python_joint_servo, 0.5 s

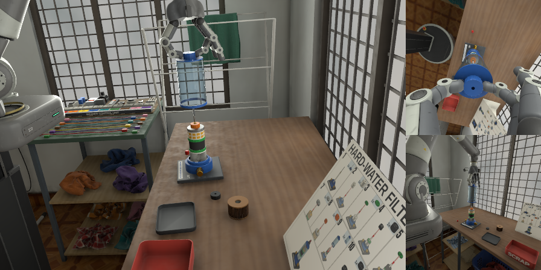R joints -42 23 -22 86 -16 87 -32, 574 240 1245, 0 0 -100, 91 42 0, 33, tips 0 -30 158, 30 95 176, 0 27 160, -30 95 176. Torso joints 871. Base. Camera 844 -839 1437, -21 90 -38, 98 19 -8
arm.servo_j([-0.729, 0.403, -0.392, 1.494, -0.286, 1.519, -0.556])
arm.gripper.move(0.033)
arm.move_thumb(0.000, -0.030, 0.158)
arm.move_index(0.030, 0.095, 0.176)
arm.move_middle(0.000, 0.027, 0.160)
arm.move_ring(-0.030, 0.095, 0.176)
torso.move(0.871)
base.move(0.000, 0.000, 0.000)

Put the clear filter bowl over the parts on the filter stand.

arm.servo_j([-0.750, 0.415, -0.419, 1.521, -0.253, 1.475, -0.552])
arm.gripper.move(0.019)
arm.move_thumb(0.000, -0.023, 0.155)
arm.move_index(0.030, 0.096, 0.176)
arm.move_middle(0.000, 0.016, 0.156)
